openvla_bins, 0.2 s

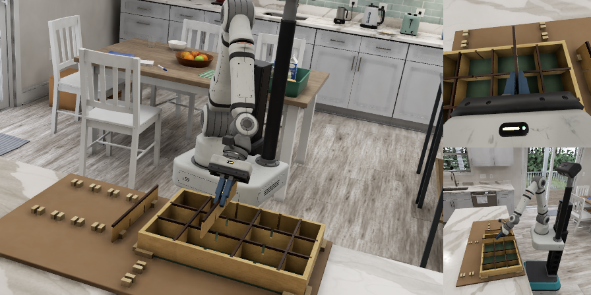R -5 145 1474, -30 90 -33, -94 -22 27, 5. Base. Camera 835, 11 -92 -38

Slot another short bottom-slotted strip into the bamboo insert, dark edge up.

134 135 128 128 128 128 1 128 128 128
